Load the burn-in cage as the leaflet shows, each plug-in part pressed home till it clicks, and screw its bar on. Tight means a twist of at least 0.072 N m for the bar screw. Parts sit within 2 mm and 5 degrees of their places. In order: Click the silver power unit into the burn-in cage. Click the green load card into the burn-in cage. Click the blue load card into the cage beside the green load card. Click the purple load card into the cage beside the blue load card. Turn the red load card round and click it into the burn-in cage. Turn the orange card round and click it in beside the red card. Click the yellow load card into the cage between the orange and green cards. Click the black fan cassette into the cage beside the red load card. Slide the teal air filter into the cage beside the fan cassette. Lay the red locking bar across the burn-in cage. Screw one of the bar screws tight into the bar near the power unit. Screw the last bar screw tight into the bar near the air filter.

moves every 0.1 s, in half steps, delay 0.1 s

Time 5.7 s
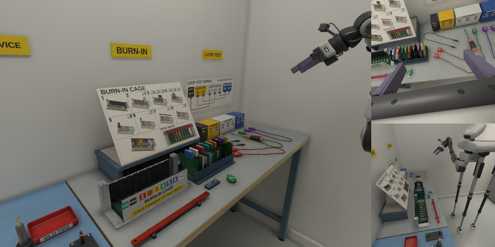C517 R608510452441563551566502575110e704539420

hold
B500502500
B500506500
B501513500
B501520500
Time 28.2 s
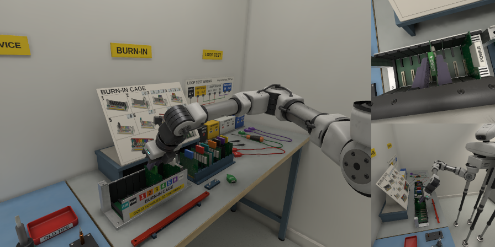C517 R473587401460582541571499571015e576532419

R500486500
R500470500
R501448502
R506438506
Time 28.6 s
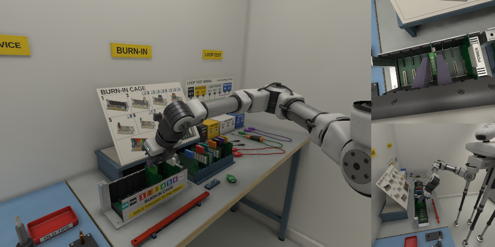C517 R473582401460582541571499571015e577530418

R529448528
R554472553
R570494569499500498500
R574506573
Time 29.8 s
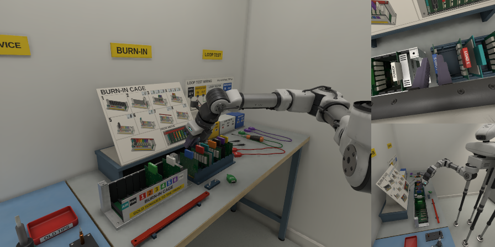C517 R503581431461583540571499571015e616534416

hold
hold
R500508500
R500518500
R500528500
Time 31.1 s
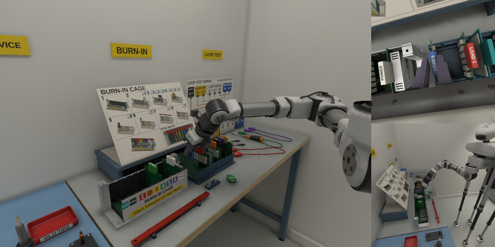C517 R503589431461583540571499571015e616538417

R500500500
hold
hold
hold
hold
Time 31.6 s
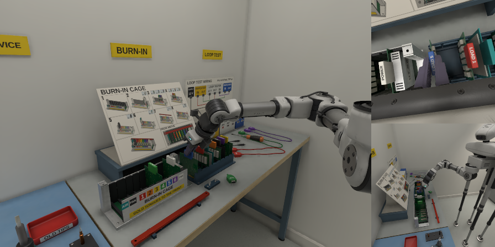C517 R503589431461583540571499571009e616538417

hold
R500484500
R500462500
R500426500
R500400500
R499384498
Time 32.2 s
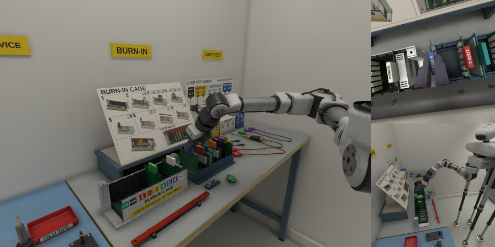C517 R503579431461583540571499571009e616532416

R495384496
R480398481
R461420462
R439456440
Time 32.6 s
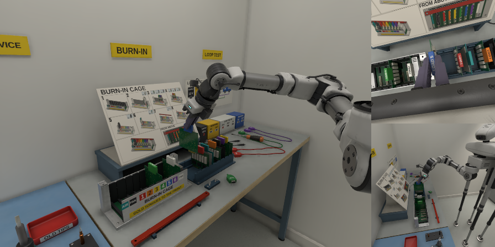C517 R499555427461583540571499571009e611521415

R423488426
R415506416
R416512418
R434536434498500501500
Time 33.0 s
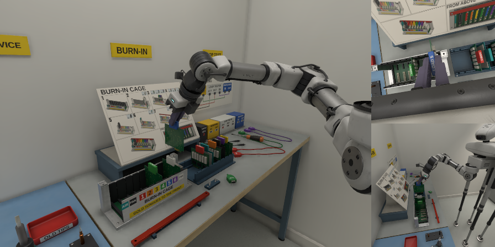C517 R485554414461583541571499571009e592515415

R454560454
R476564477
R491550491
R499528498
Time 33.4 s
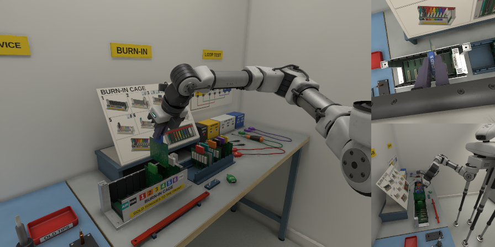C517 R477566406461583540571499571009e584518416

hold
hold
hold
R503508501
R503518501
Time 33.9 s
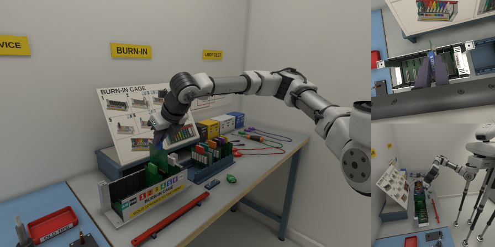C517 R477567406461583540571500571009e584519417

R501532502
R501540502
R500558500
R500568500
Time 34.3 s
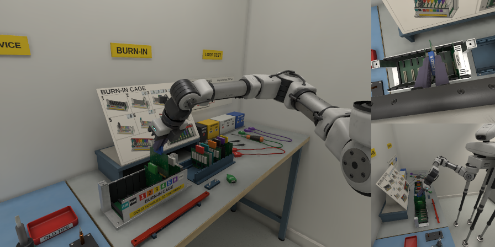C517 R477574406461583540571499571009e584523418

R500566500
R501550502
R500538500
R500532500
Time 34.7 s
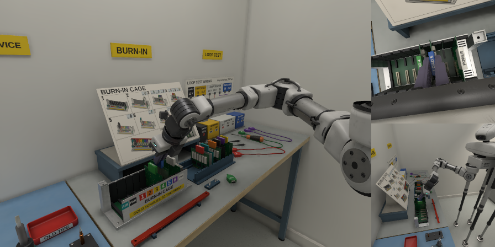C517 R477586406461583540571500571009e583529419

R500526500
R501532502500500500500
R501534502
hold
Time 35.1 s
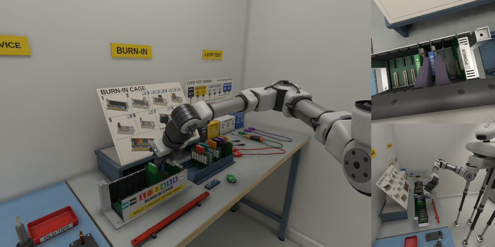C517 R477587406459581541571500571009e583529419

hold
R501516502
R501500502
R501496502
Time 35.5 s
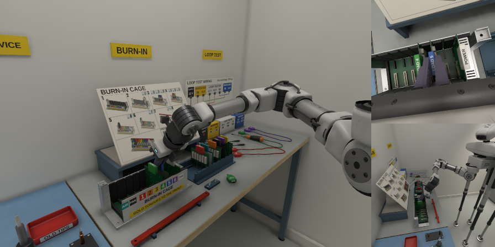C517 R477587406459581541571500571009e583529419

hold
hold
R501496502499500498510
R501496502499500498506
hold
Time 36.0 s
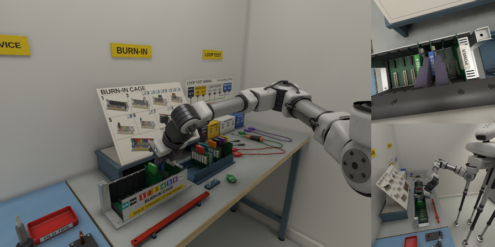C517 R477587406460582541571499571009e583529419

hold
hold
hold
hold
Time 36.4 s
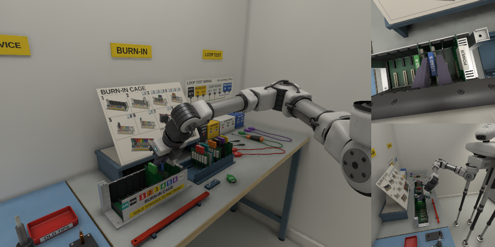C517 R477587406461583540571499571015e583529419

hold
R500482500
R500462500
R506438506
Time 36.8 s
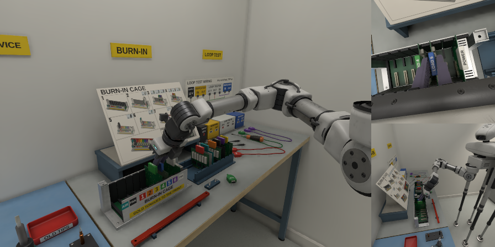C517 R477583406461583540571499571015e583527419

R517430514
R543450540
R567480568
R583502585501500502500
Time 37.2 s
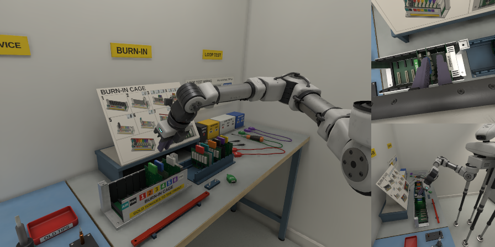C517 R485574414461583540571499571015e594523418

R586506585e611512489
R586506585
R585506584
R585506584
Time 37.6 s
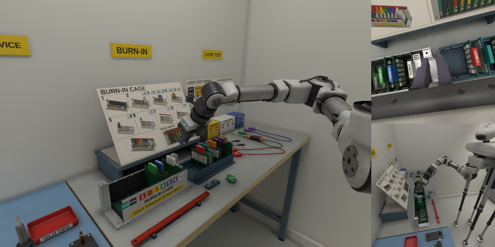C517 R502575431460582540571500571015e616527415

R584506586503500501500
R586506585
R586508585
R585508584
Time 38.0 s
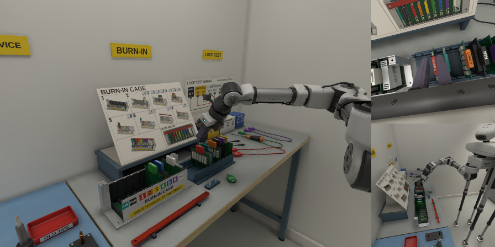C517 R520576448460582541570499571015e633531409

R585508584501502502500
R584508582
R576510577
R556516556
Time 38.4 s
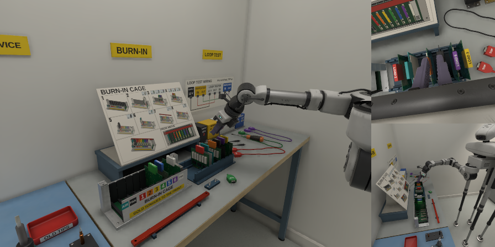C517 R536578464459581542571499570015e643536404

R532522533
R512518514
R505508504
hold
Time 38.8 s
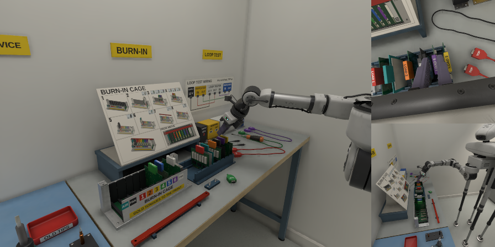C517 R541581469459581542571499570015e645539403

hold
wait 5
R500510500
R500518500
R499528498
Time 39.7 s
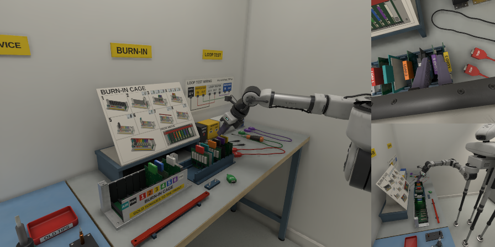C517 R541583469460581542571499570015e645539403

R499532498
R497530499
R497522499
R499512498
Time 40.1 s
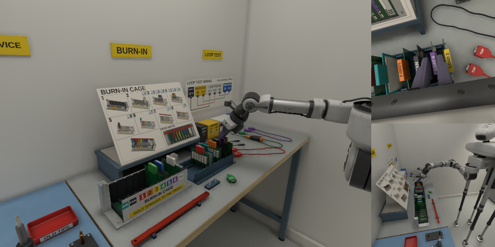C517 R540588468459581542571499570015e645542403

hold
hold
R500500500500500500485
hold
hold
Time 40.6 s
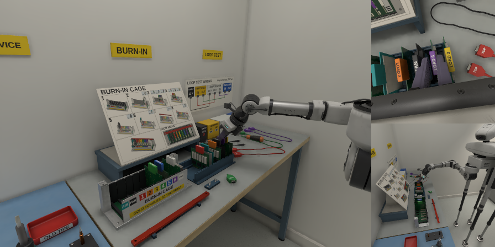C517 R540589468459581542571499570015e645543403

hold
hold
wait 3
R500482500
R500462500
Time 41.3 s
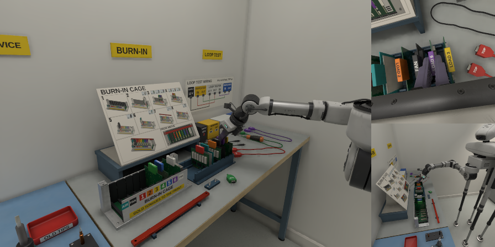C517 R540589468459581542571499570009e645542403

R500428500
R500402500
R497386499
R495386496
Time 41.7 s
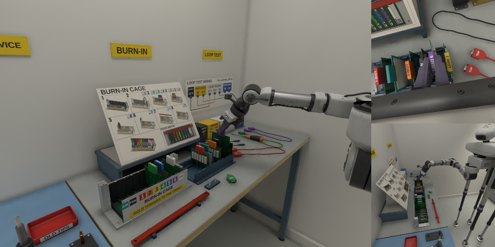C517 R540573468460581542571499570009e644533403

R484396484
R467414465
R442450445
R424484428500498500500
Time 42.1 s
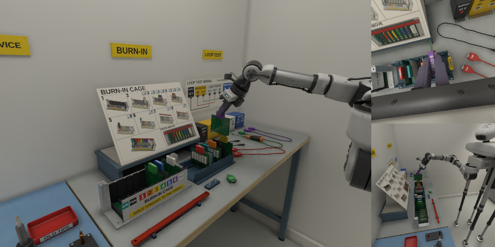C517 R536554464460581542571499570009e640523403

R416504418
R417504415
R417504415
R415502416
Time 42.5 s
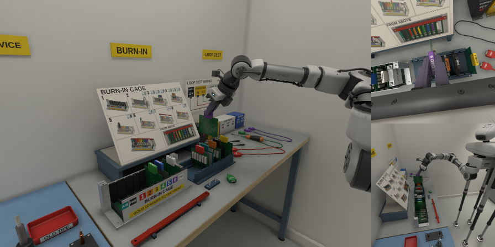C517 R517554445459581542571499571009e630517407

R415504416e428486526
R416504418e419502531
R418504417e412498528
R416502418e407490522
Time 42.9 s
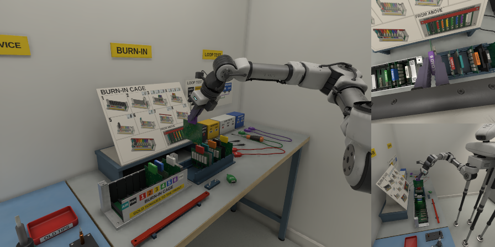C517 R502554431459581542571499571009e614515412

R417502415e398506522
R419508419e398510517
R436534437e418516513
R456558458
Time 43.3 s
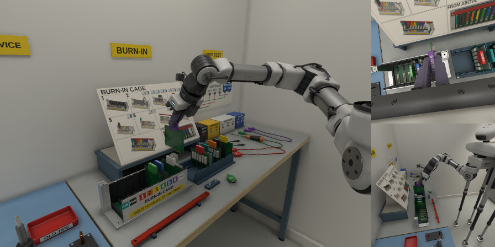C517 R484557413459581542571499571009e594516416

R479564478
R493550492
R500526500
hold
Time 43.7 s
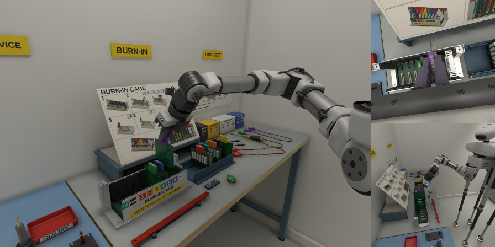C517 R482567410459581542571499571009e590520417

R500500500
hold
hold
R503508501
R503518501
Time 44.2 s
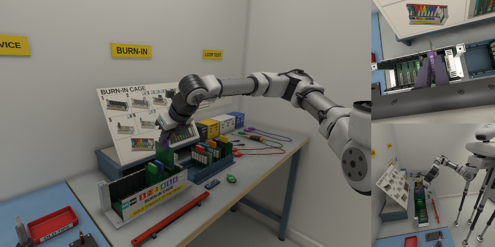C517 R482568410459581542571499571009e590520417

R501530502
R500540500
R500558500
R500570500
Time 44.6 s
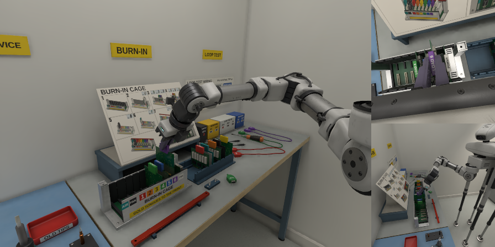C517 R482578410459581542571499571009e590524418

R500564500
R500550500
R502536499
R502530499
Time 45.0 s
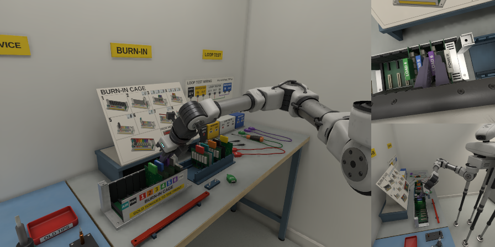C517 R482587410459581542571499571009e589530419

R500526500
R500534500
hold
R501534502
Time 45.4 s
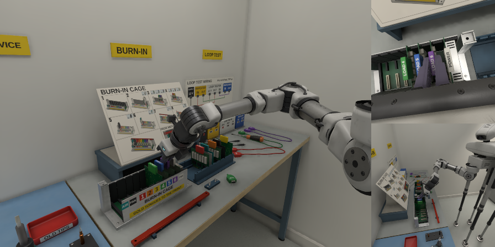C517 R482588410457579543570499571009e589531420

R501532502495502496500
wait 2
R500516500
R500500500
R500498500
